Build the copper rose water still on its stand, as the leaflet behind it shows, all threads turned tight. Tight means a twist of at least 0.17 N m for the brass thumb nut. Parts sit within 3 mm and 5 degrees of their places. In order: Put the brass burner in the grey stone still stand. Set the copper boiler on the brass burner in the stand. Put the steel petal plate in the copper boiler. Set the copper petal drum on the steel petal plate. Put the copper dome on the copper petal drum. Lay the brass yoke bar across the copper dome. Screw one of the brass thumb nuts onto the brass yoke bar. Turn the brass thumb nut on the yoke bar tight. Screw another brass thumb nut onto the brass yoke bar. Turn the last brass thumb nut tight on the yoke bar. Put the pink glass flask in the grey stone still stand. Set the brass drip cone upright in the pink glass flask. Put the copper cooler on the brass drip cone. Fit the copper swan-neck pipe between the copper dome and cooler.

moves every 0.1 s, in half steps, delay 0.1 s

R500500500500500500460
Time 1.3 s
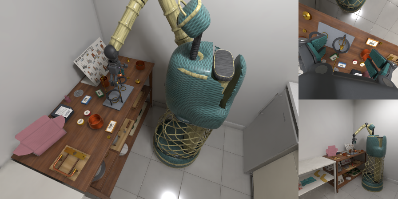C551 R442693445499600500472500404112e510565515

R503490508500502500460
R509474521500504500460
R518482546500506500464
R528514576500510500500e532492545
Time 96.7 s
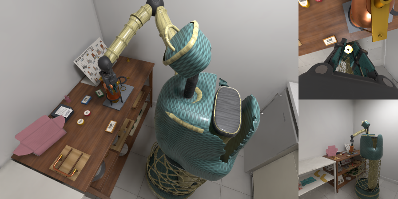C551 R434701432499600499579501561021e511599513

R516444579503470499500
R511468563501476498500
R509494542501482498500
R502510522
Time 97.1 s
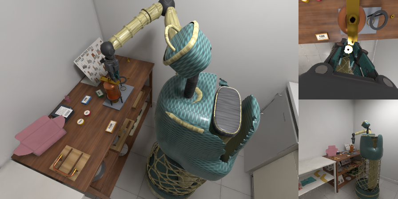C551 R438690450500600499563501578021e530605524

R499514508
R500512500
R501506498
hold
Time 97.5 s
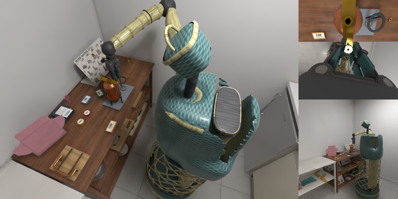C551 R438692452500600500561500579021e530606524

R500502500
hold
hold
R501498498
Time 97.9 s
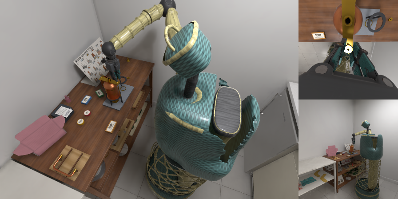C551 R438693452500600500561500579021e530606524

hold
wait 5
R499514497
R499528497
R499526497
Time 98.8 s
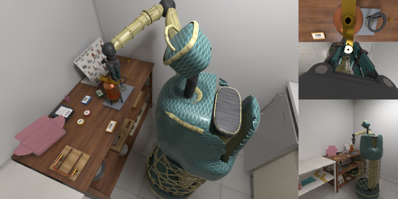C551 R438695452500600500561500579021e529606524

R499518497
R501512498
R501510498
R500506500
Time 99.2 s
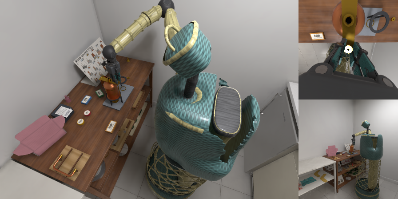C551 R438699452500600500561500579021e527607524

Re499508504
hold
hold
R499504497
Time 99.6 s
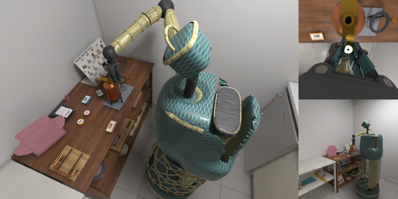C551 R438699452500600500561500579021e527609525

R499508497500506500500
R501506498500542500500
R500502500500582500500e503478488
R500502500502602501500
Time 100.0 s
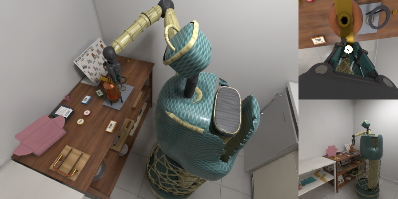C551 R438700452500600500577500564021e527607524

R498502499502606501500e500466478
R498502499500606500500
R498502499500606500500e499462476
R498502499503604499500
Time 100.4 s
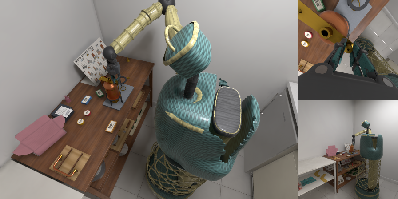C551 R438700452500600499600500490021e527600520

R498502499501604498500e497458469
R498502499501606498500e498460467
R498502499501604498500
R498502499501606498500e495450459
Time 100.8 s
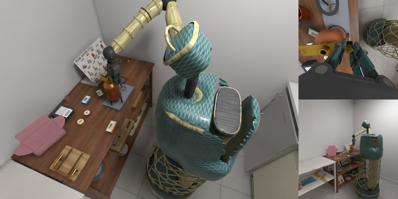C551 R438700452500600499564500423021e527592514

R498502499503606499500
R498502499501606498500e493448448
R498502499501606498500e494448446
R498502499503604499500e490446438
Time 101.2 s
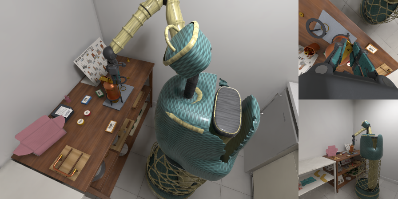C551 R438700452500600499490499401021e527581504

R498502499503604499500
R498502499502606501500e487442424
R498502499503606499500
R498502499501604498500e481446413
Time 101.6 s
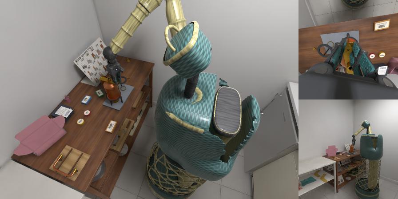C551 R438700452500600499422499437021e525569490

R498502499503604499500e481450408
R500502500503606499500
R500502500503606499500e476456398
R500502500503604499500
